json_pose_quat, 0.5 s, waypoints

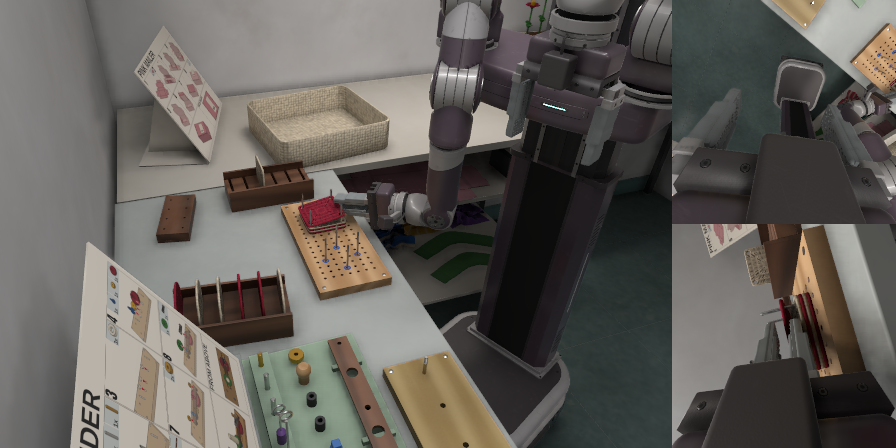R 345 -273 59, 44 -89 -15, -6 13 -99, 15. L 429 198 419, 0 0 -100, 0 -100 0, 94. Base. Camera 1049 457 718, -56 -59 -58, -73 68 1
{"right": {"position": [0.345, -0.273, 0.059], "rotation": [0.149, -0.172, 0.738, -0.636], "gripper": 0.015}, "left": {"position": [0.429, 0.198, 0.419], "rotation": [0.000, -1.000, 0.000, 0.000], "gripper": 0.094}, "base": [0.000, 0.000, 0.000]}

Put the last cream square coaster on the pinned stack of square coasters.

{"right": {"position": [0.318, -0.266, 0.088], "rotation": [0.149, -0.173, 0.740, -0.633], "gripper": 0.020}}
